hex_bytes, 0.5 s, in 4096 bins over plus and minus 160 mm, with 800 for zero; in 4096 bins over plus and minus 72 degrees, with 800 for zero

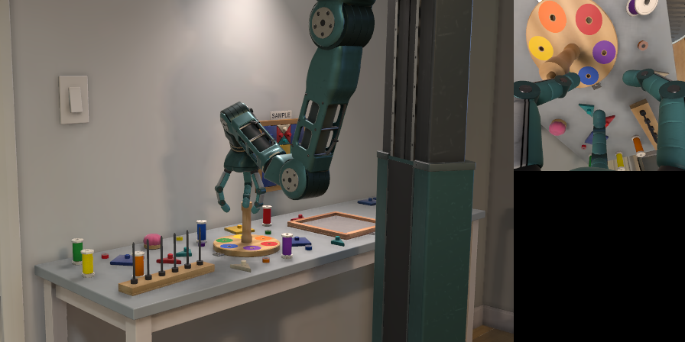R -35 351 1753, 0 100 0, -22 0 -98, 63, tips 0 -36 152, 36 21 152, -36 21 153. Base. Camera 481, 0 15 99, 100 -1 0

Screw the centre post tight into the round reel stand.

7356C38058008008008C58007A9813800800800800800800800800800
